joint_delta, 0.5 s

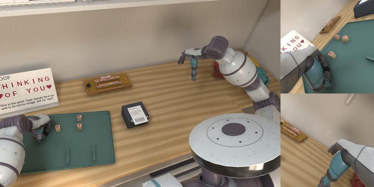R joints 107 55 -40 117 -116 101 -135, 720 -283 245, 0 0 -100, 100 0 0, 119, tips 21 -14 152, 30 130 154, 6 130 155. L joints 127 83 -98 99 104 -48 -26, 707 506 3, 0 0 -100, -81 58 0, 9, tips 25 -36 133, 26 -76 135, 9 -54 86. Torso joints 278. Base. Camera -13 418 1018, 60 -35 -72, -39 -91 12

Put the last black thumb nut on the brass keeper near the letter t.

Ri500500500m500500500 L503502506502499491503491t500497499i501505499m500500494 B500500500
